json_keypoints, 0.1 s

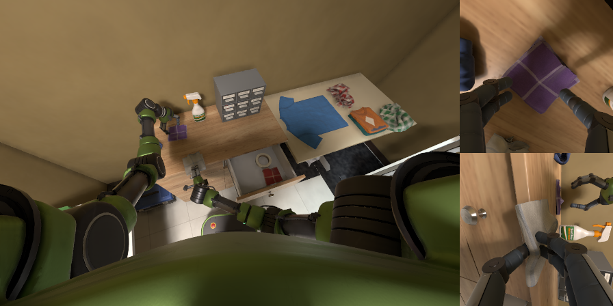R 436 170 170, 90 26 -35, 33 9 94, 0, tips 0 -8 147, 12 6 148, -12 7 149. L 706 309 228, 0 -1 -100, 71 -70 0, 68, tips 0 43 145, 12 -42 146, -12 -42 146. Base. Camera 95 -4 1015, 45 -4 -89, -8 -100 0
{"right": {"points": [327.6, 138.6, 211.5, 432.3, 169.3, 160.5, 439.0, 171.2, 179.3], "thumb": [0.0, -7.6, 146.8], "index": [11.5, 6.4, 148.1], "middle": [-11.5, 7.1, 148.8]}, "left": {"points": [706.2, 309.3, 348.2, 736.8, 277.8, 228.2, 674.7, 339.5, 228.1], "thumb": [0.0, 42.6, 145.3], "index": [11.5, -42.0, 146.3], "middle": [-11.5, -42.1, 146.1]}, "base": [0.0, 0.0, 0.000]}

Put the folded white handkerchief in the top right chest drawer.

{"right": {"points": [330.7, 139.6, 222.7, 433.9, 169.9, 168.6, 441.1, 171.9, 187.2], "thumb": [0.0, 18.4, 132.1], "index": [11.5, -14.6, 137.6], "middle": [-11.5, -16.7, 137.3]}, "left": {"points": [706.7, 309.7, 347.8, 737.3, 278.2, 227.9, 675.2, 339.8, 227.8], "index": [11.5, -41.6, 146.0], "middle": [-11.5, -41.5, 146.7]}, "base": [0.1, 0.1, 0.000]}
